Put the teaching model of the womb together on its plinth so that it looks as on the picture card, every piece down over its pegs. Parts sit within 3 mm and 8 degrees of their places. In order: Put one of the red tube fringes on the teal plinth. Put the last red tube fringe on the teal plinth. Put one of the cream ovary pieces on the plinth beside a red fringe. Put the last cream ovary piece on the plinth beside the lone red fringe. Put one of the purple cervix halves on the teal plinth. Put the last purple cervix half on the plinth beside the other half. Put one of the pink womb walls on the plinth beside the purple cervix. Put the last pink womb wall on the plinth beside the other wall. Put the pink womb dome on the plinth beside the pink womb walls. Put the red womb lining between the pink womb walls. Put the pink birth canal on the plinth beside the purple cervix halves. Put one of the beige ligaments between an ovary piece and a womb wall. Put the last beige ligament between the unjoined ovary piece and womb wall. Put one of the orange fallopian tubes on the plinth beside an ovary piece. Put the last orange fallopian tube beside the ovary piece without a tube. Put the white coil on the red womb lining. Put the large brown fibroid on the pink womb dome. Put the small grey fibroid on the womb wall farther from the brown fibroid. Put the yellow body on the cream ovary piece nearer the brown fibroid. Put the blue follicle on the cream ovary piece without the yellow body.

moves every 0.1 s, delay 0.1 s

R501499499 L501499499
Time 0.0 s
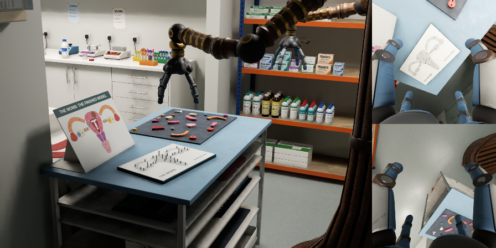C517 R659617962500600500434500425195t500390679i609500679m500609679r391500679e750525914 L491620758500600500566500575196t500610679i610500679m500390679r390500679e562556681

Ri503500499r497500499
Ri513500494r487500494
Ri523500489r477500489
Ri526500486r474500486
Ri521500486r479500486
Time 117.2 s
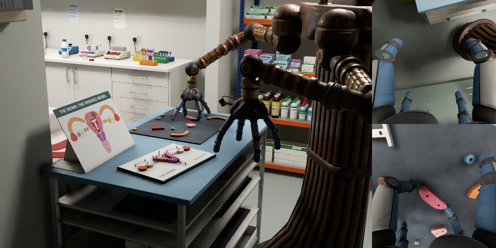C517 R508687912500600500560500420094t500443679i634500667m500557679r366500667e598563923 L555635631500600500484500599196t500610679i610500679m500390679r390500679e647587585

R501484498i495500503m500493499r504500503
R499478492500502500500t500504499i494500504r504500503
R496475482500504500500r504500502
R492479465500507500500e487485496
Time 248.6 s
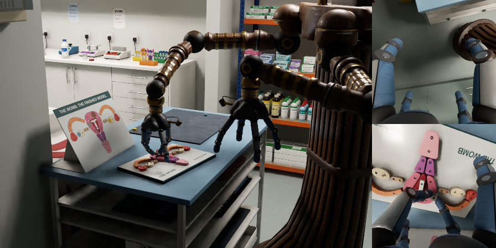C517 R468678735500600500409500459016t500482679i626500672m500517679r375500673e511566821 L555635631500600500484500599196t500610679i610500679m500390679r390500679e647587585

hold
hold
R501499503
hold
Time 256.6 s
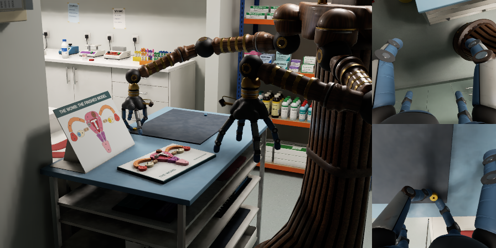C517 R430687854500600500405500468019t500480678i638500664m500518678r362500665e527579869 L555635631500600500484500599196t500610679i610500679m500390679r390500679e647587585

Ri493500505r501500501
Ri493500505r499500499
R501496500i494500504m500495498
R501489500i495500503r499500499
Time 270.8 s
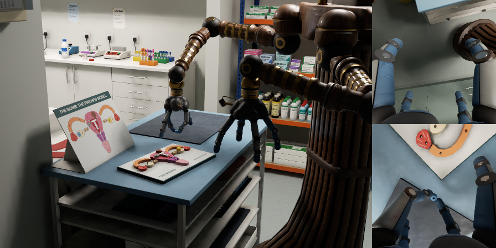C517 R487674798501600500419500558015t500482679i626500672m500517678r374500672e532554878 L555635631500600500484500599196t500610679i610500679m500390679r390500679e647587585

R482499441500505501500e469512450
R482499441500505501500e472514449
R482498440499505501500e475512447
R482499441499505501500
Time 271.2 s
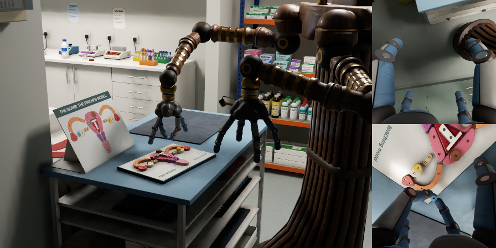C517 R478674771501600500424500565015t500482679i626500672m500517678r374500672e520559856 L555635631500600500484500599196t500610679i610500679m500390679r390500679e647587585

R482500441499505501500
R481499441499505501500e484513442
R482500441500505501500e488510439
R482499441500505502500e491512437
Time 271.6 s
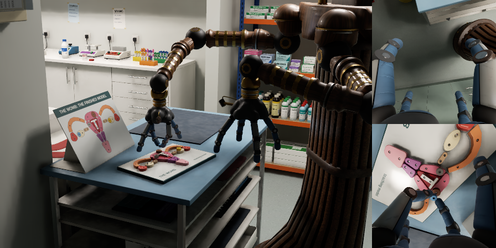C517 R469674744501600500429501571015t500482679i626500672m500517678r374500672e512565831 L555635631500600500484500599196t500610679i610500679m500390679r390500679e647587585

R482500442499505502500e495515438
R482502445499505501500
R484504451499505501500
R490507467499503502500
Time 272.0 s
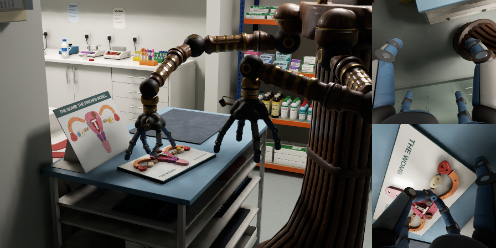C517 R462676719502600500436501576015t500482679i626500672m500517678r374500672e512572805 L556636630500600500484500599196t500610679i610500679m500390679r390500679e647587585

R495508484
R497505495
hold
hold
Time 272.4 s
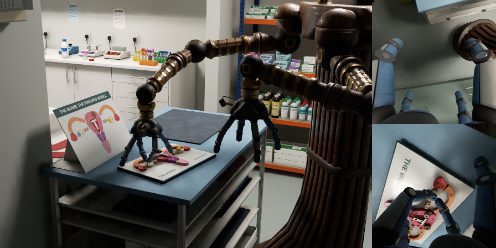C517 R460678714500600500436500577015t500482679i626500672m500517678r374500672e513575799 L555635631500600500484500599196t500610679i610500679m500390679r390500679e647587585

hold
hold
R501499501500501500500
R501499502
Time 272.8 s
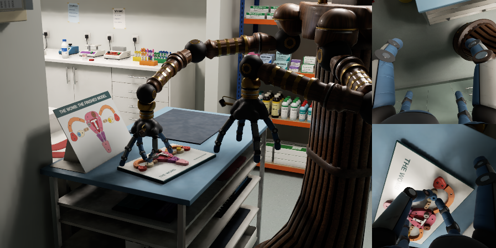C517 R460678714500600500437500577015t500482679i626500672m500517678r374500672e513574799 L556636631500600500484500599196t500610679i610500679m500390679r390500679e647587586

R501500502
hold
R501499502
R501501502
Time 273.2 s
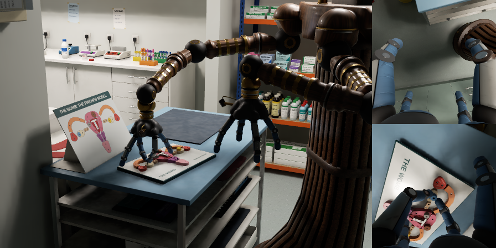C517 R460678715500600500437500577015t500482679i626500672m500517678r374500672e513575799 L555636631500600500484500599196t500610679i610500679m500390679r390500679e647587586

R501504502
R501506501e501505492
R501506501e501504492
R501504501
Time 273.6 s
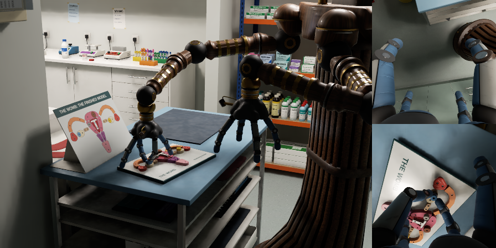C517 R460681715500600500437500577015t500482679i626500672m500517678r374500672e513576799 L555636631500600500484500599196t500610679i610500679m500390679r390500679e647587585

hold
hold
hold
R501499501
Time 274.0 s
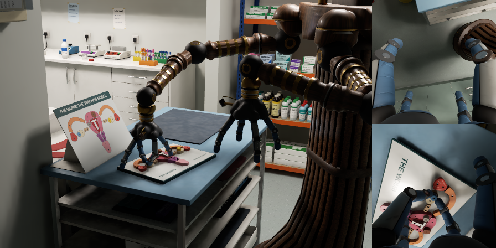C517 R460682715500600500437500577015t500482679i626500672m500517678r374500672e513576799 L555635631500600500484500599196t500610679i610500679m500390679r390500679e647587585

hold
R502499503
hold
R501499502
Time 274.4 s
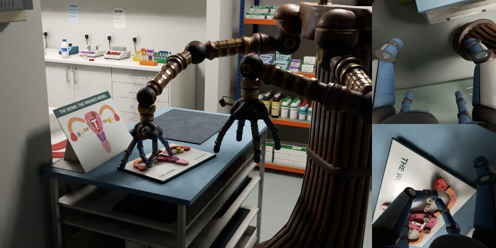C517 R460682715500600500437500577015t500482679i626500672m500517678r374500672e513576799 L555636631500600500484500599196t500610679i610500679m500390679r390500679e647587585

hold
hold
Rt500503499i499500500m500495498
Rt500501499i499500500m500498499
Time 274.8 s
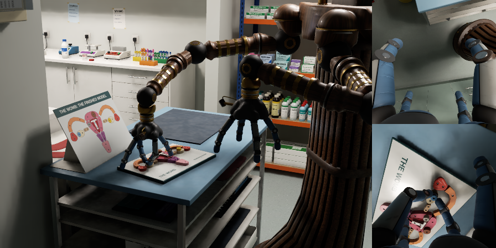C517 R460682715500600500437500577015t500482679i626500672m500517678r374500672e513576799 L555636631500600500484500599196t500610679i610500679m500390679r390500679e647587585

Rt500499500i501500500m500501500
Rt500499500i501500500m500502500
Rt500498500m500502500
Rt500498500m500503500
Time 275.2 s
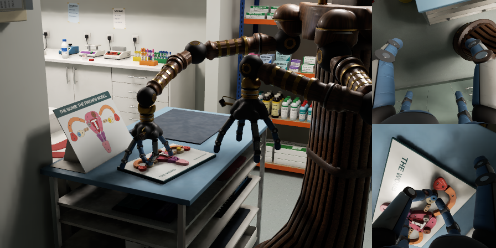C517 R460682715500600500437500577019t500481679i626500672m500519679r374500672e513576799 L555636631500600500484500599196t500610679i610500679m500390679r390500679e647587585

Rt500497500i502500499m500503500r497500498
Ri511500493m500503500r489500493
R501498501i514500490r485500490
R501491501i512500491r486500490
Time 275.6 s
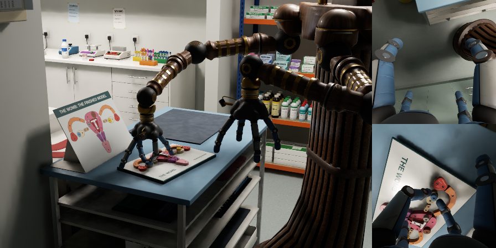C517 R460682715500600500437500577025t500478679i635500666m500522679r364500666e513576799 L555636631500600500484500599196t500610679i610500679m500390679r390500679e647587585

R501483502i509500492r491500493
R502472507i506500495r495500495
R505465515t500497500i504500496m500503500r497500497e496478514
R508465530t500491500m500509500e496474530
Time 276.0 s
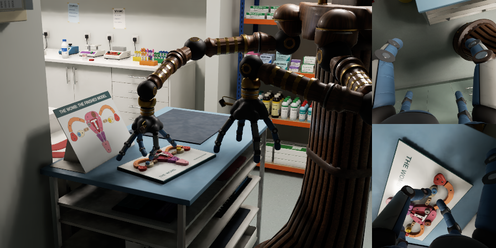C517 R461671718500600500437500577026t500477679i645500659m500523679r356500659e512568805 L555636631500600500484500599196t500610679i610500679m500390679r390500679e647587585

R512470544t500488500i501500499m500512500e498476544
R515478554r499500499e501481553
R516485559e504485554
R516490561e508487555
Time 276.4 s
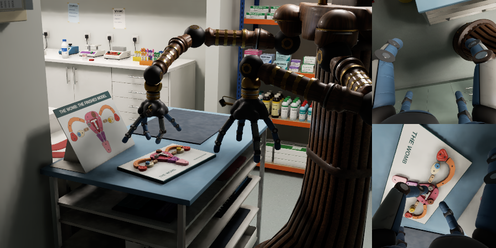C517 R467661739499600499437500577049t500465679i646500657m500534678r354500658e512558829 L555635631500600500484500599196t500610679i610500679m500390679r390500679e647587585

R517493561e511490554
R517495561e514490552
R517495562e517489550
R517495562e520492550
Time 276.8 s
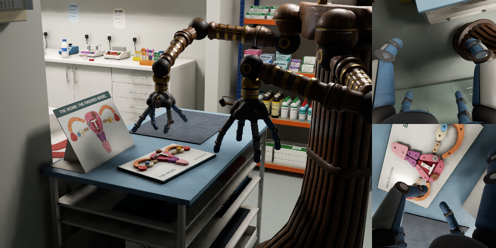C517 R474658766499600499437500577050t500465679i646500658m500535679r354500657e519551854 L556636631500600500484500599196t500610679i610500679m500390679r390500679e647587585

R517495562e523492549
R517495562e525489545
R517495562
R516495561
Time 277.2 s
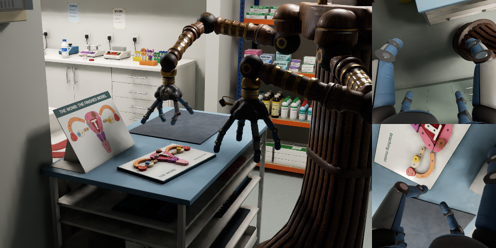C517 R481656792499600499437500577050t500465679i646500658m500535679r354500657e532546876 L556635631500600500484500599196t500610679i610500679m500390679r390500679e647587585

R516495561e532492540
R517495561e535489538
R517495560e536491535
R516495557e536494532
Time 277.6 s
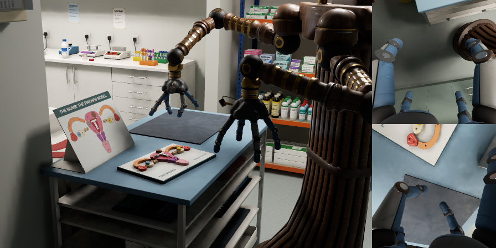C517 R488654819499600499437500577050t500465679i646500658m500535679r354500657e549542895 L556636631500600500484500599196t500610679i610500679m500390679r390500679e647587585

R514495552e533494526
R511497538
R507498523
R503499510
